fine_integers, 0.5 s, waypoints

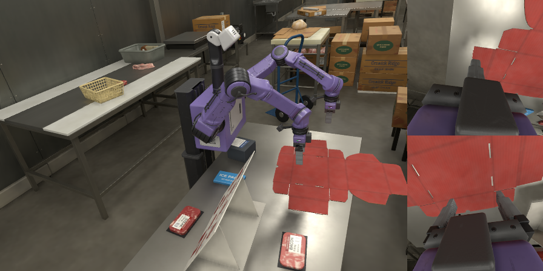R 458 -100 118, 6 0 -100, 5 -100 0, 94. L 555 239 134, -1 7 -100, 4 -100 -7, 0. Base. Camera 571 -1236 883, -40 77 -49, 91 40 -12
45773,-9973,11841,31385,712,872,9400,55458,23911,13418,-30704,-665,129,0,0,0,0

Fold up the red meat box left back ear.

52830,-10234,8120,31362,1044,1563,9400,60093,19143,8857,-30404,-1010,38,0,1,0,-1
